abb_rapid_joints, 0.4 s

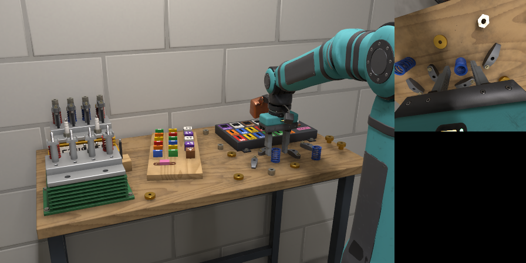R joints 19 -6 117 0 69 -10, 543 -166 37, -1 0 -100, 15 99 0, 48. Base. Camera -335 613 531, 82 -46 -35, -49 -87 0
MoveAbsJ [19.0,-6.2,117.1,0.0,69.4,-10.4], vmax, fine, tool0;
g_MoveTo 47.7;
Set_base [0.0,0.0,0.0];

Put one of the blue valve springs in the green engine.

MoveAbsJ [19.1,-6.1,117.2,0.1,69.3,-10.4], vmax, fine, tool0;
g_MoveTo 0.4;
Set_base [-0.2,0.1,0.0];
